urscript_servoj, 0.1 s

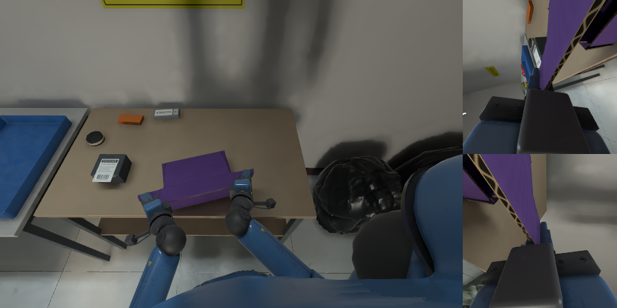R joints -33 -20 122 -58 -69 -35, 456 -180 181, 82 -41 -40, 44 -1 90, 7. L joints -32 -20 122 -57 -66 -37, 460 176 182, 83 38 -40, -44 1 -90, 7. Torso joints 732. Base. Camera 100 -20 848, 56 -16 -81, -27 -96 0
servoj([-0.5826, -0.3434, 2.1216, -1.0171, -1.1966, -0.6193]) # right
rq_move(237) # right
servoj([-0.5657, -0.3484, 2.1266, -0.9930, -1.1488, -0.6478]) # left
rq_move(237) # left
set_torso([0.732])
set_base([0.000, 0.000, 0.0000])

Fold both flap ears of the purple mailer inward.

servoj([-0.5870, -0.3528, 2.1146, -1.0264, -1.1828, -0.5840]) # right
rq_move(255) # right
servoj([-0.5693, -0.3526, 2.1142, -1.0088, -1.1403, -0.6072]) # left
rq_move(254) # left
set_base([0.000, 0.000, 0.0001])
